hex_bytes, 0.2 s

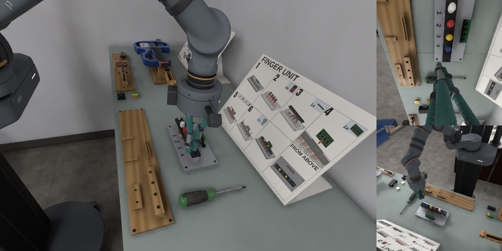R 39 395 400, -2 100 0, 46 1 89, 8. Base. Camera 493, 5 62 78, 100 -8 0

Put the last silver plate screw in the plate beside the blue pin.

7AB8D98997F07F864FFF2800800800
